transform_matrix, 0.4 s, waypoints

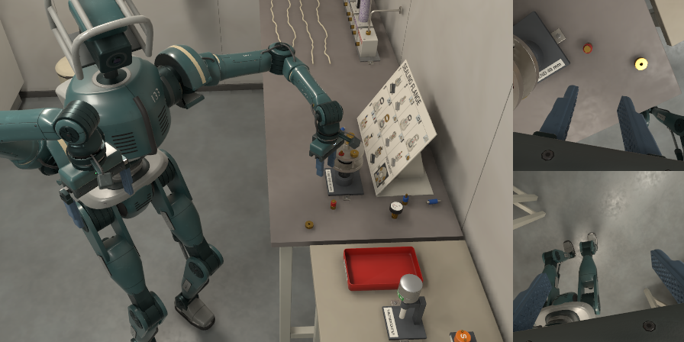R 388 -278 543, 0 0 -100, 0 -100 0, 110. L 434 411 189, 0 1 -100, 1 -100 -1, 44. Base. Camera 1142 -597 1337, -51 51 -69, 73 69 -3
right matrix: 1.000 0.000 0.000 0.388 0.000 -1.000 0.000 -0.278 0.000 0.000 -1.000 0.543; gripper: 0.110
left matrix: 1.000 0.013 0.002 0.434 0.013 -1.000 0.008 0.411 0.002 -0.008 -1.000 0.189; gripper: 0.044
base: 0.000 0.000 0.000

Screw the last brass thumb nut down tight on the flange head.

left matrix: 0.824 0.566 0.004 0.446 0.566 -0.824 0.005 0.353 0.006 -0.002 -1.000 0.119
